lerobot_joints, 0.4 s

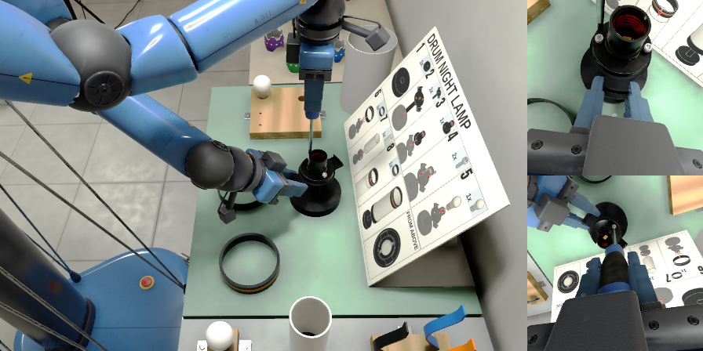R joints -33 46 54 1 -99 -140, 583 118 1060, -1 1 -100, 11 99 1, 30. L joints -34 10 67 -46 -63 81, 550 69 881, 61 36 -71, 51 -86 0, 28. Torso joints 832. Base. Camera 525 -444 1554, -4 62 -78, 100 1 -5
{"right_j1.pos": -33.2, "right_j2.pos": 45.7, "right_j3.pos": 53.5, "right_j4.pos": 1.1, "right_j5.pos": -99.4, "right_j6.pos": -140.1, "right_grip.pos": 32, "left_j1.pos": -34.2, "left_j2.pos": 10.4, "left_j3.pos": 66.7, "left_j4.pos": -46.0, "left_j5.pos": -63.2, "left_j6.pos": 81.0, "left_grip.pos": 29, "t1.pos": 831.9, "forward.pos": 0.0, "left.pos": 0.0, "turn_left.pos": 0.0}

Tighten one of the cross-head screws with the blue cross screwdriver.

{"right_j1.pos": -33.2, "right_j2.pos": 45.7, "right_j3.pos": 50.9, "right_j4.pos": 1.1, "right_j5.pos": -96.8, "right_j6.pos": -138.2, "right_grip.pos": 21, "left_j1.pos": -34.1, "left_j2.pos": 10.4, "left_j3.pos": 66.6, "left_j4.pos": -45.9, "left_j5.pos": -63.1, "left_j6.pos": 81.1, "left_grip.pos": 0, "t1.pos": 831.9, "forward.pos": -0.1, "left.pos": 0.2, "turn_left.pos": 0.0}
